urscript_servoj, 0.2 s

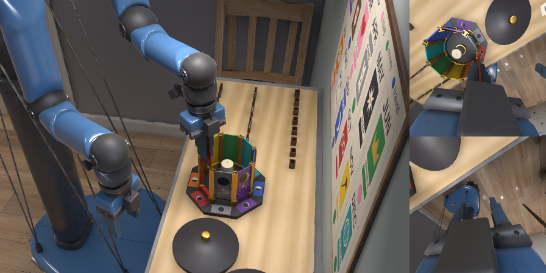R joints 40 -7 118 0 -111 -21, 309 -410 115, 0 0 -100, -34 -94 0, 54. L joints -49 37 69 -1 -100 4, 463 -227 187, 7 -7 -99, -71 -71 0, 6. Torso joints 840. Base. Camera 609 -1004 989, -13 71 -69, 98 18 0
servoj([0.7045, -0.1271, 2.0652, 0.0010, -1.9368, -0.3609]) # right
rq_move(108) # right
servoj([-0.8626, 0.6442, 1.2088, -0.0111, -1.7520, 0.0743]) # left
rq_move(239) # left
set_torso([0.840])
set_base([0.000, 0.000, 0.0000])

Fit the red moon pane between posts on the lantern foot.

servoj([-0.8623, 0.6348, 1.2086, -0.0111, -1.7422, 0.0741]) # left
rq_move(255) # left
set_base([0.000, 0.000, 0.0001])
